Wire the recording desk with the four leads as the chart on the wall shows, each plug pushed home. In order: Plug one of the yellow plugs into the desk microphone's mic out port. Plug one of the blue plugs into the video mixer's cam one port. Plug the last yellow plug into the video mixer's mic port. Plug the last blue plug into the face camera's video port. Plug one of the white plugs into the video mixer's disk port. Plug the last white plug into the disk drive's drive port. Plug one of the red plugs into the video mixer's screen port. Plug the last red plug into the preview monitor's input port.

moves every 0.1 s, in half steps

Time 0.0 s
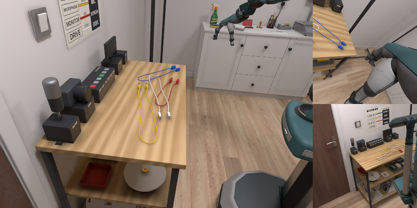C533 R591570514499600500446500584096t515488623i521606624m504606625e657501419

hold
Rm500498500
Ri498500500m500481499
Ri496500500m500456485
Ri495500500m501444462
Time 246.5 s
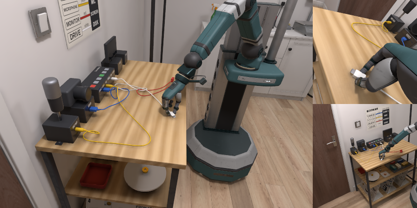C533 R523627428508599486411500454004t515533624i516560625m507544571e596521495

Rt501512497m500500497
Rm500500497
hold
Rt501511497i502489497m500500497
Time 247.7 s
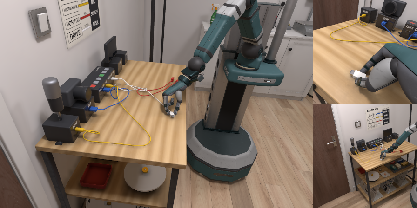C533 R523627428502585448400499494004t516533624i516561626m507544566e597520497

R504510508458530498500m500500502
R504512508457528500500
R503512507455524503500
R503512507452522507500
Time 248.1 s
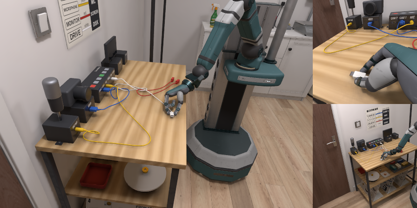C533 R523628429489564424401499513005t517533624i516561626m507544567e595522496

R504512505452518507500t499504499i500494499
R502512504455514506500
R502510504465510506500m500500501
R502508501475506505500
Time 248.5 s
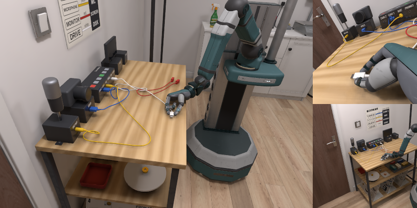C533 R523628429479540410402499522005t516533624i516560626m507544567e590529492

R502506501
hold
R500504500498500499500
hold
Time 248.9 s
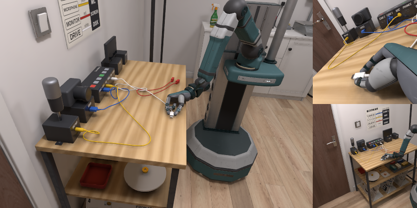C533 R523629429478536409403499523004t516533624i515560626m507544568e588531491

hold
hold
R500500500
R500484500t500508498i502491497
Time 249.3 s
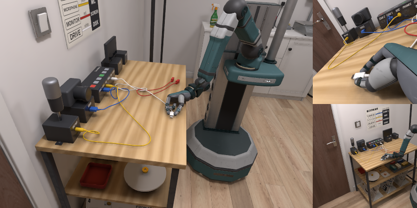C533 R523628429478536409403500523004t516533624i515560626m507544568e588531491

R499466509500502500500t500512497i502487496m500500499
R492462540500506500500m500500497
R485472572500512500500t501506499i501493498
R480482595500518500500t501505499i501494498
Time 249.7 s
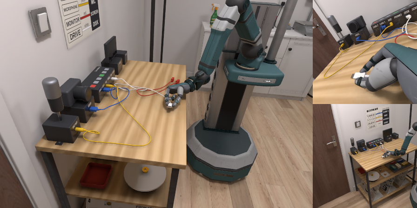C533 R521622440473536411404500529004t515533625i516559626m507544565e591525496

R479488604500520500500t501506498
R478490608500520500500t500509497i501492497m500501499
R477490610500522500500t500510497i501491497m500501498
R475488609500522500500t501511497i502489497
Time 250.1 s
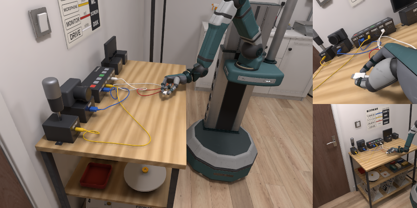C533 R516619462460536416410500543005t515532624i516559626m507545564e590521506

R477488610500522500500t501513496i502488496
R477490610500524500500t501514496i502486495
R477490610500524500500i502486495
R475490609500524500500
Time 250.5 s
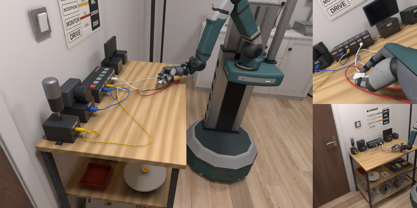C533 R511617485446536424418500558005t515532624i516559626m507545563e590518516

R474488610500524500500t502514496
R476488611500524500500
R476488611502524501500
R476490611502524501500
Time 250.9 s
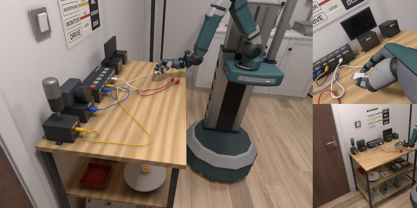C533 R506615508434536434429499571005t515532624i516559626m507545563e591516525

R476490611500524500500
R478488613500524500500
R476488611500524500500
R478490605500522500500
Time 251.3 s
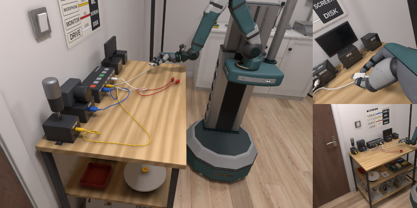C533 R501612530424536446442500581005t515532624i516559626m507545563e592515533

R481490593500520500500
R487492573500514500500
R490494551500510500500
R496498528t501510497i502491497m500500499
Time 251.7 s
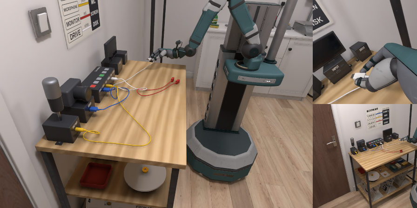C533 R498611544419536453450500586005t515532624i516559626m507545563e592515538

R498500513t501507498i501494498
Rm500500501
R501500503502500501500
hold
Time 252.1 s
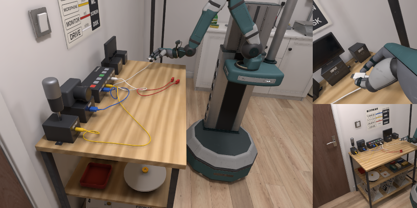C533 R498611545419536454450499587005t515532624i516560626m507545564e592515539

R500500500500500500500
hold
Rm499499501
B504500500
B512500500
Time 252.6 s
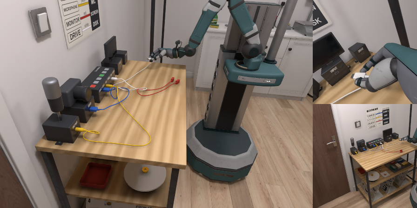C533 R498611545419536454450500587005t515532624i516560626m506544565e592515538

B522500500
B530500500
B538500500
B545500500
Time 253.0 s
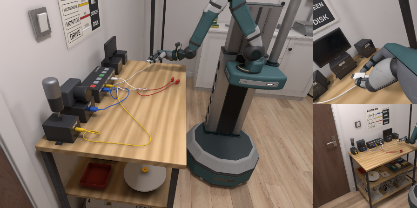C533 R496611533419536454450500587005t515532624i516560626m506544565e591515526

B552500500
B558500499
B563500499
B567500499
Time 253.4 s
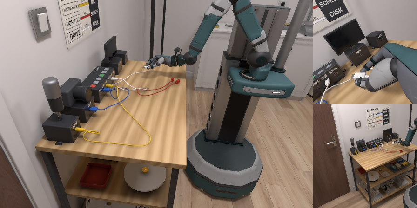C533 R493611509419536454450500587005t515532624i516560626m506544565e588515502

B570500499
B571500499
B571500499
B571500500
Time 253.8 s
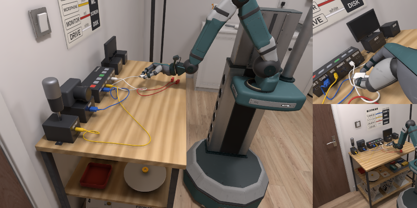C533 R489611479419536454451499587005t515532624i516560626m506544565e584515473

B570500500
B567500499
B563500499
B557500499
